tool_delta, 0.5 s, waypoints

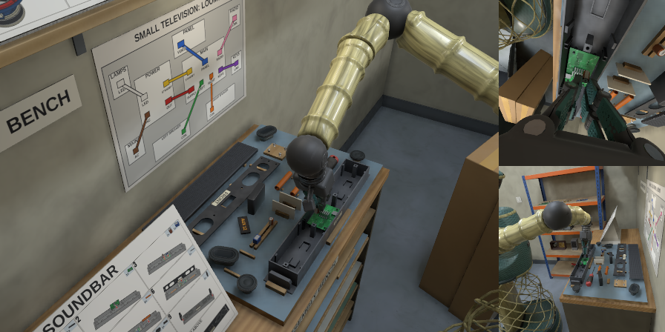R 174 787 853, 25 89 38, -85 1 53, 11. Base. Camera 897, 0 62 78, 100 1 0

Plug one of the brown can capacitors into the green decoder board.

R514501527501500500496 B500500500
